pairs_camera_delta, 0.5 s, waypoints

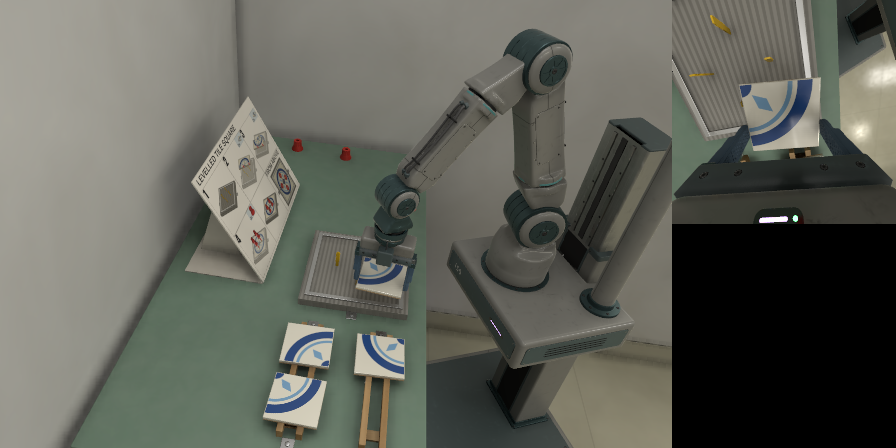R 100 121 1188, -8 78 62, 97 21 -14, 99. Base. Camera 915, 7 -78 -62

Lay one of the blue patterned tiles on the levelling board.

position x=+3 y=-12 z=+17 rotation rx=+0.8 ry=-5.0 rz=-4.1 grip=-11 | base forward=+0 left=+0 turn_left=+0.0
